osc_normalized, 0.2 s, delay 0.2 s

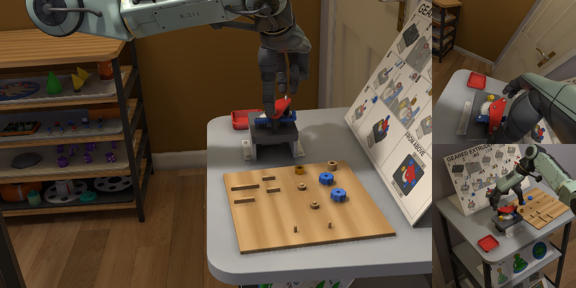R 544 -92 124, 0 0 -100, 65 76 0, 103, tips 19 -5 149, 31 117 150, 9 117 150, -13 48 80. Camera 193 -927 483, 22 86 -45, 96 -28 -7

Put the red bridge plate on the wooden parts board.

[0.001, -0.002, -0.007, 0.000, 0.000, 0.000, -0.78, 0.000, 0.000, 0.000, 0.000, 0.000, 0.000, 0.000, 0.000, 0.000, 0.000, 0.000, 0.000]
